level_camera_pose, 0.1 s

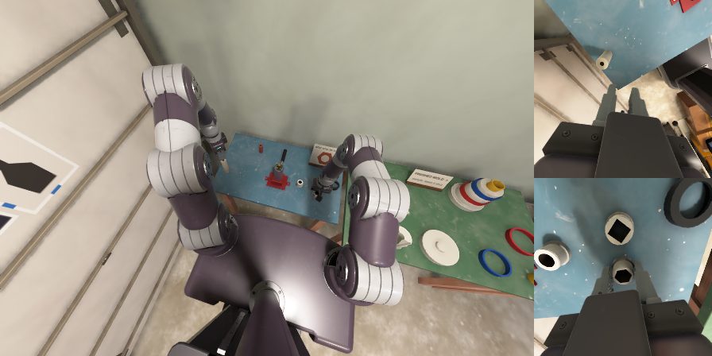R 268 885 374, 0 100 0, 98 1 -22, 37. L -214 680 479, 1 100 -1, 49 -1 -87, 24. Base. Head 16 62. Camera 1594, 0 88 47, 100 0 0
R567721343500600500598501478037 L447670370501600499549499413024 B500500500 E500500

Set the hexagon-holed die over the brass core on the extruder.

R567721343500600500598501478025 E499499
